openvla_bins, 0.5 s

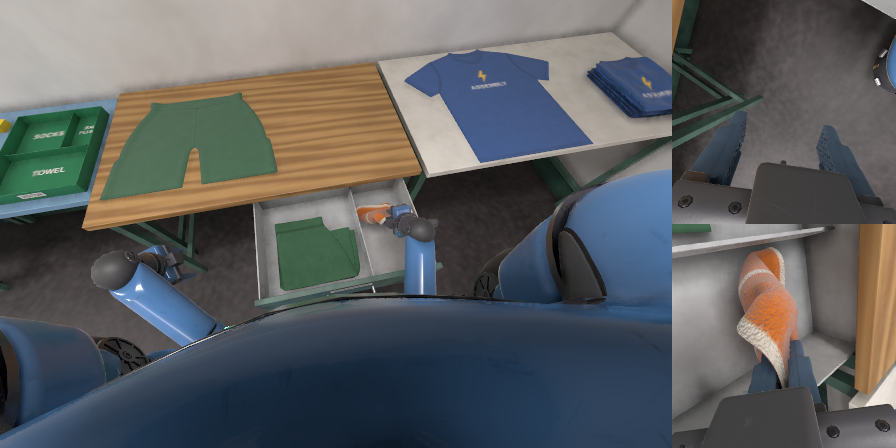R 196 -35 844, -11 -24 96, -16 -95 -26, 13. L -442 117 688, -7 12 99, 48 87 -7, 70. Base. Camera 894, 0 -43 -90

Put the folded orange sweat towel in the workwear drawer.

130 137 130 120 132 127 20 128 128 128 128 128 128 191 128 128 128
